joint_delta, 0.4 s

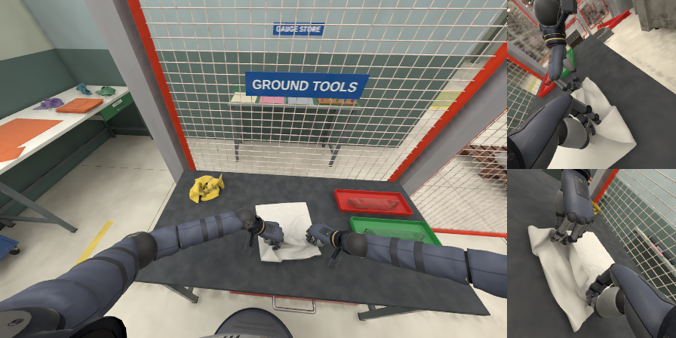R joints 55 57 -106 101 17 -18 52, 436 -214 884, 2 2 -100, 75 66 3, 0, tips 13 47 122, 18 56 125, 4 55 125, -13 50 122, -28 51 109. L joints 37 21 -75 85 62 -44 -34, 414 -50 884, 1 -4 -100, -8 100 -4, 0, tips 15 -50 120, 29 -52 125, 4 -56 127, -12 -48 122, -27 -50 109. Torso joints 894. Base. Head 5 45. Camera 131 7 1608, 70 6 -71, 9 -100 0

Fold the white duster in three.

R498484499472505512498500t506525486i502480491m501491495r500500500l500500500 L503490501470520506473500t504479488i491516492m501514493r500500500l500500500 B500500500
